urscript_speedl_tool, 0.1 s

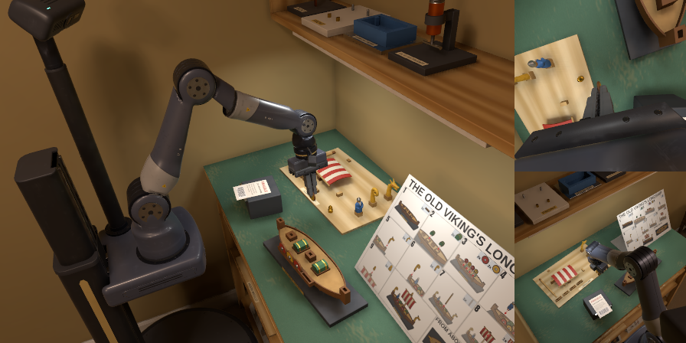R 77 792 1041, 7 99 -16, -91 0 -42, 4. Base. Camera 891, -7 56 83, 99 12 0

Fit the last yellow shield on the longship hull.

speedl(in_tool([0.187, 0.125, -0.014, 0.00, 0.00, 0.00]), a=5)
rq_move(246)
set_base([0.000, 0.000, 0.00])
